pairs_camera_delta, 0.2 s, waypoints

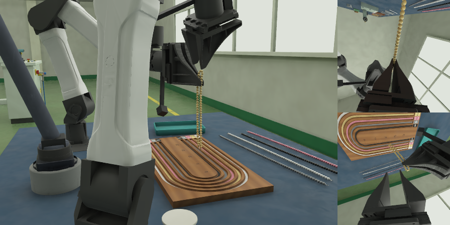R 64 -110 671, 22 79 57, -46 -43 78, 30. L 73 -71 749, 68 17 -71, 73 -16 66, 5. Camera 272, -2 -98 -20

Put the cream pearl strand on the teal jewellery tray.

R: position x=-10 y=+8 z=-26 rotation rx=-0.1 ry=+0.1 rz=+0.1 grip=-1 | L: position x=-7 y=-10 z=+35 rotation rx=+3.2 ry=-9.3 rz=+4.9 grip=-2
